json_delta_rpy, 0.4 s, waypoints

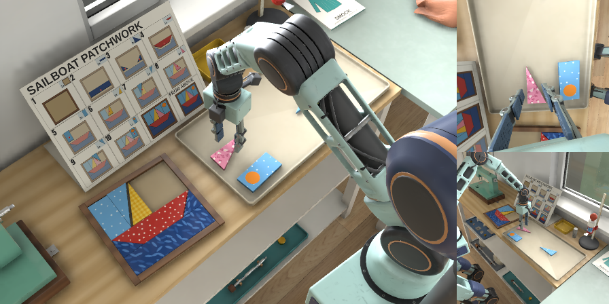R 542 19 60, 0 -1 -100, -95 -32 1, 47. Base. Camera -101 482 1177, 45 -33 -83, -59 -80 -1

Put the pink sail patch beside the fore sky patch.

{"arm": {"position": {"x": 1.2, "y": 1.2, "z": -23.8}, "rotation": {"roll": 0.4, "pitch": -0.3, "yaw": 0.5}}, "base": {"forward": -0.1, "left": 0.0, "turn_left": 0.0}}
